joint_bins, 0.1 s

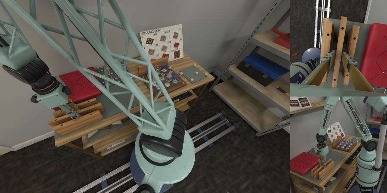R joints -12 26 135 0 19 -46, 539 108 92, 0 0 -100, 85 -53 0, 32. Torso joints 108. Base. Head -58 54. Camera 19 148 687, 31 -50 -81, -85 -53 0

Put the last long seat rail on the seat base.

128 128 128 128 128 128 15 128 128 128 128 128 128
